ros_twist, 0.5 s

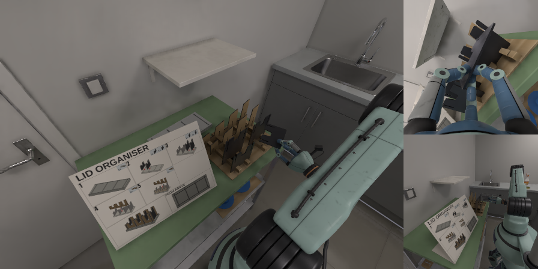R 185 -422 120, 98 -20 1, 1 0 -100, 0, tips 0 -9 145, 5 5 145, -5 5 145. Base. Camera 31 157 685, 53 -46 -72, -65 -76 0

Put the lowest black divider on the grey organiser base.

twist: {linear: {x: -0.057, y: 0.036, z: 0.084}, angular: {x: 0.06, y: 0.07, z: 0.20}}
gripper: {position: 0.042}
thumb: {thumb_x: 0.000, thumb_y: 0.000, thumb_z: 0.000}
index: {index_x: 0.000, index_y: 0.000, index_z: 0.000}
middle: {middle_x: 0.000, middle_y: 0.000, middle_z: 0.000}
cmd_vel: {linear: {x: 0.000, y: 0.000}, angular: {z: 0.000}}
